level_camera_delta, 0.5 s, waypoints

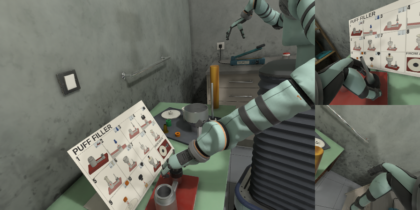R 478 91 1163, 0 100 0, -74 0 68, 81, tips 13 -10 103, 18 89 104, 3 90 105. L 2 412 443, -14 88 44, 95 0 31, 52, tips 16 -5 104, 19 -70 106, 2 -70 105. Base. Camera 489, -5 38 92, 99 13 0

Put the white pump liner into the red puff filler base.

R500500500t500500500 L503434550497507499504t497501500i498497500m501497501 B500500500
